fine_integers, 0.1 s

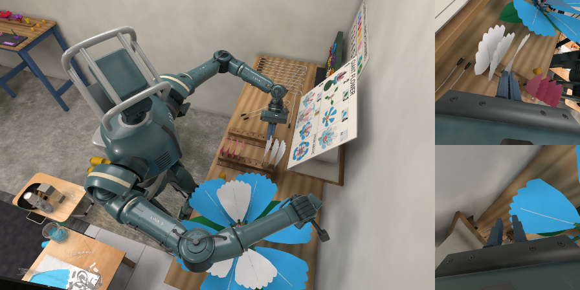R 645 -57 1044, 27 38 -89, -47 -75 -46, 20. L 467 286 990, 2 -64 -77, -96 -23 16, 1. Base. Camera 453 -434 1877, -19 56 -81, 96 28 -3
64497,-5664,104428,-25692,7540,-2238,2049,46712,28566,98958,20381,-15165,5735,125,0,0,0

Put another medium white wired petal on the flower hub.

64495,-5660,104422,-25693,7541,-2239,2049,46461,28253,101649,20440,-14941,5902,44,-8,-1,-1
